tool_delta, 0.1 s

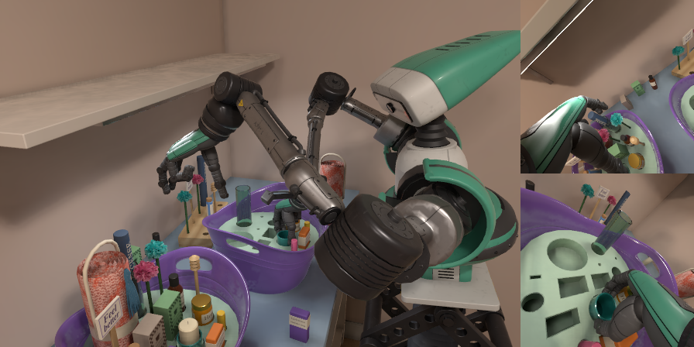R 58 553 923, 1 100 -1, -36 1 93, 41, tips 15 18 124, 24 74 125, 7 73 125, -10 43 55, -22 42 50. L -133 305 690, 0 100 0, 95 0 -32, 96, tips 15 12 123, 24 -105 124, 6 -106 125, -10 -40 66, -22 -39 60. Base. Camera 684, -1 37 93, 100 2 0

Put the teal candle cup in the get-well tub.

R499500500500500500488t500504500i500498500m500498500r500500500l500500500 L500500500t500500500i500500500m500500500r500500501l500500500 B500500500
